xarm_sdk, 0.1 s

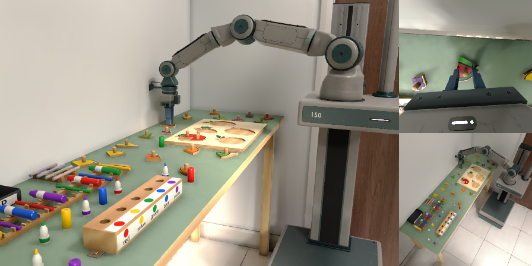R 72 -685 24, 0 0 -100, -98 -18 0, 30. Base. Camera 1512 69 369, -89 -38 -24, -39 92 1
arm.set_servo_cartesian([71.6, -685.3, 24.5, 179.9, -0.1, -79.6])
arm.set_gripper_position(232)
base.move(0.0, 0.0, 0.0)

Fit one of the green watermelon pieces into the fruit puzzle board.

arm.set_servo_cartesian([71.7, -685.4, 24.3, 179.9, -0.1, -79.6])
arm.set_gripper_position(0)
base.move(0.1, 0.0, 0.0)
